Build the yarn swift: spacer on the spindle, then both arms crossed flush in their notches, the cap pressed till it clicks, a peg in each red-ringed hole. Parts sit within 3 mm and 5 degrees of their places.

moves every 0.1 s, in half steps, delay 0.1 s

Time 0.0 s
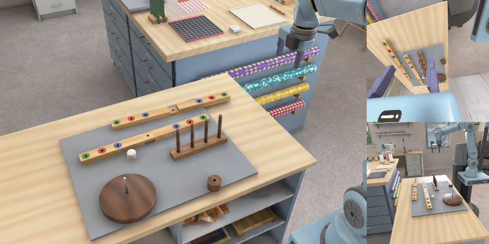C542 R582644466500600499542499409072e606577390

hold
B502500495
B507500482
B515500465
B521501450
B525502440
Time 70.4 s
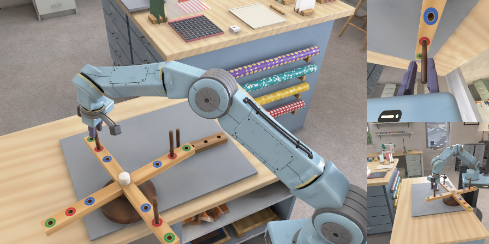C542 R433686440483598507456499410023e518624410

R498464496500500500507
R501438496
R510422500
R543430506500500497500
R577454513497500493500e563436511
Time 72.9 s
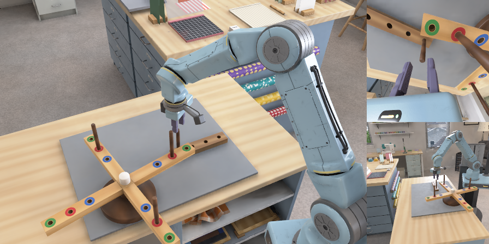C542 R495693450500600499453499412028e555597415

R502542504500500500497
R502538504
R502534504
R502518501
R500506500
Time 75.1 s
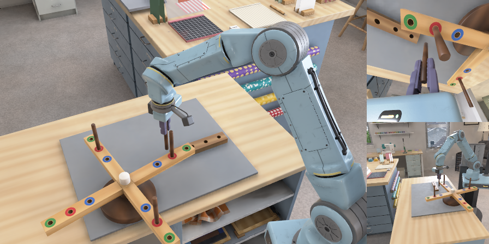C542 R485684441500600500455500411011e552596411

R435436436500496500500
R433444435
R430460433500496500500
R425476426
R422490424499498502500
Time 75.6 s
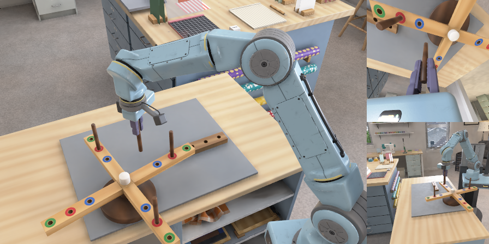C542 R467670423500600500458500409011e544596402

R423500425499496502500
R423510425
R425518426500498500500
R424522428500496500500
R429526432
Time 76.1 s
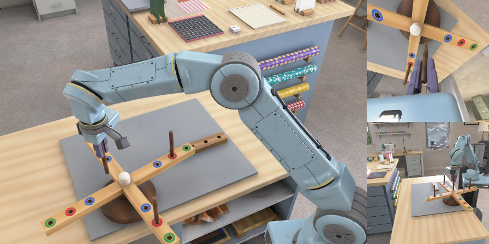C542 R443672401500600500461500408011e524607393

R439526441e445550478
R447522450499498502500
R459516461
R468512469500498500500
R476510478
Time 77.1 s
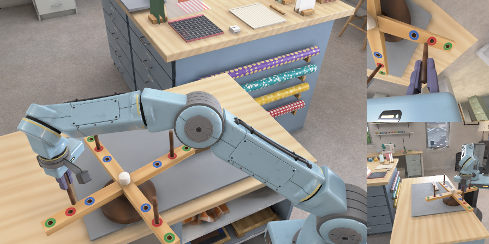C542 R427679385500600500463500407011e509622385

hold
R495502489
R490504480
R490508480
R492512487
R496512492
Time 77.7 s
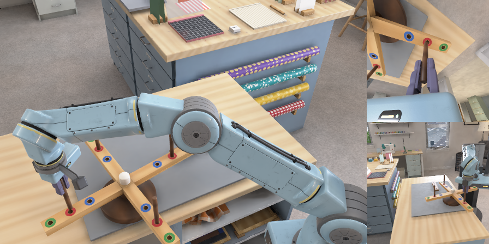C542 R425680382500600500463500407011e507624382

R500514497
R500516500
R499516502502500501500
R500510500
hold
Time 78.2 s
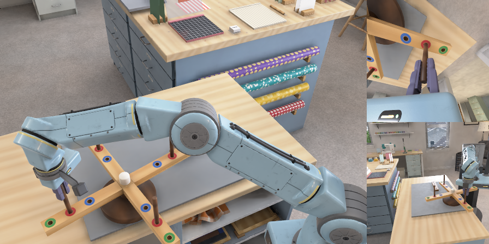C542 R425684381500600501463500407011e507625383

R500500500
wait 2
R500506500
R500512500
R500514500
R500510500500500500512
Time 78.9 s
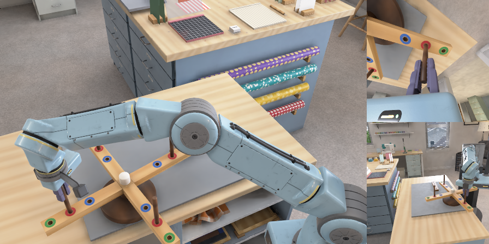C542 R425686381500600500463500407011e507625383

R500506500
hold
hold
hold
hold
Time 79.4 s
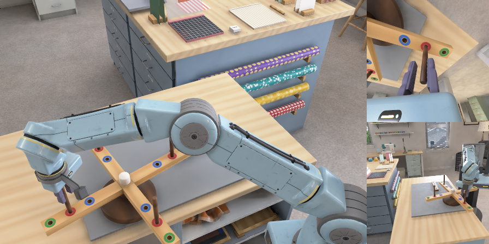C542 R425687381500600500463500407023e507625383

R500486497500500500504
R499470494
R499450494
R504436498500500500515
R526426499
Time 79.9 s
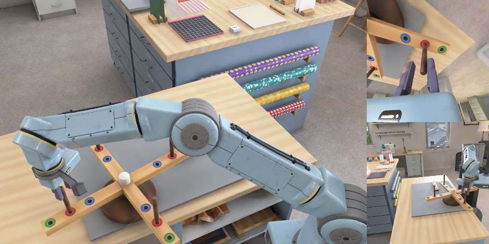C542 R425679381500600501463500407029e507623381

R550428496500500500525
R564432497
R570442496500500500521
R568460495e565434512
R558478495498498499507
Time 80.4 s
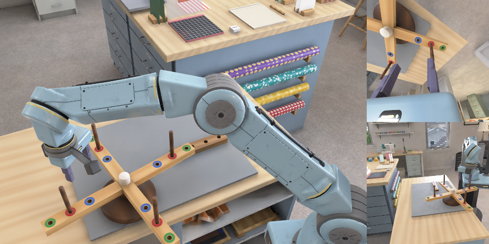C542 R440661380499600501463500407069e524604382

R538492498
R524498497
hold
R503500500
hold
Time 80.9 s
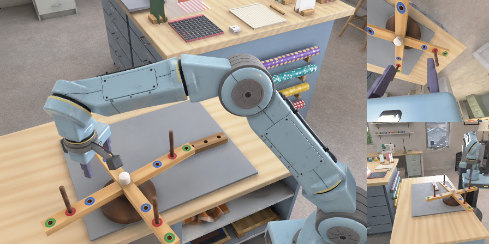C542 R448659379500600500463500407072e529599383

hold
hold
hold
hold
hold
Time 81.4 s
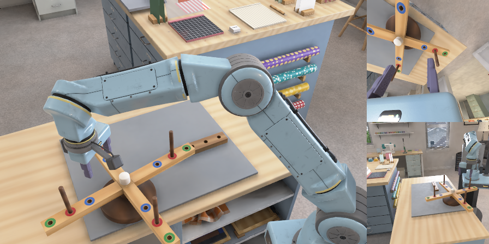C542 R448659379500600500463500407072e529599383

hold
hold
hold
hold
hold
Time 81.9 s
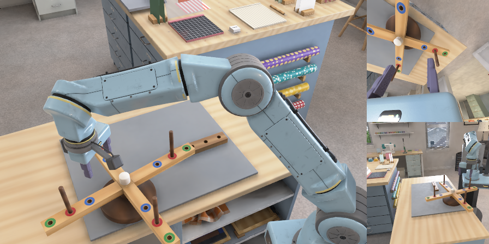C542 R448659379500600500463500407072e529599383

hold
hold
hold
hold
hold
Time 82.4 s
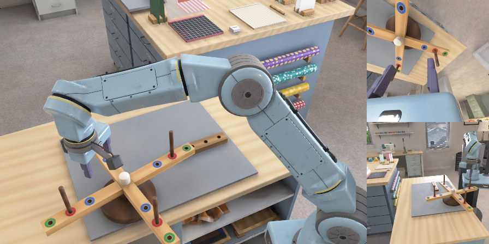C542 R448659379500600500463500407072e529599383

done
